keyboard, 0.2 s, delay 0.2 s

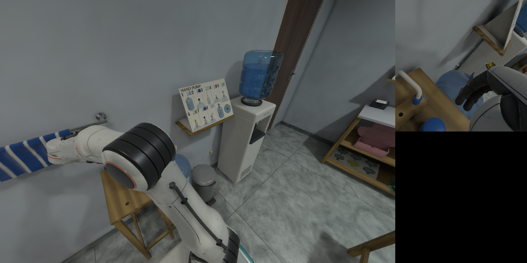R -387 580 450, 2 100 1, 62 -2 78, 68, tips 21 22 177, 34 111 178, 9 111 178, -14 57 94, -30 55 84. Base. Camera 698, 0 60 80, 100 0 0

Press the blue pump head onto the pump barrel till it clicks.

> a1 f8
